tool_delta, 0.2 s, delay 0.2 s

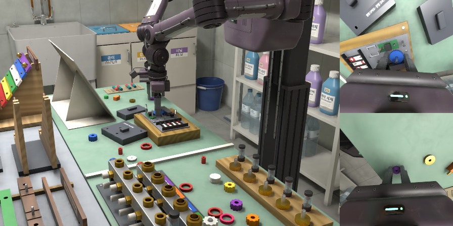R -73 597 1712, 0 100 0, -100 0 -5, 21. L -45 557 1443, 0 100 0, -8 0 100, 44. Base. Camera 613, 0 37 93, 100 0 0

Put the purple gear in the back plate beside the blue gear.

R501499494500500500490 L501498476500500499500
